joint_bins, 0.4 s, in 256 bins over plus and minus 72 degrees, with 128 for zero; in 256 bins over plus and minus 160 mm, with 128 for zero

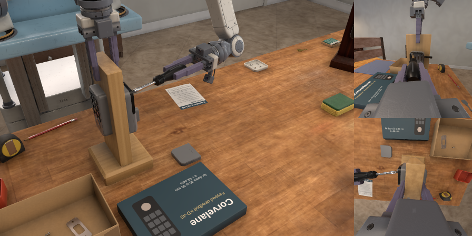R joints -24 30 88 0 62 24, 711 8 285, 1 0 -100, 0 -100 0, 35. L joints 34 63 97 70 98 -155, 699 192 228, 21 -98 1, -97 -21 10, 29. Torso joints 726. Camera 1364 -194 649, -69 41 -60, 52 86 -1

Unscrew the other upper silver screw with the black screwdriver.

128 128 128 128 128 128 80 128 128 128 129 127 219 60 128
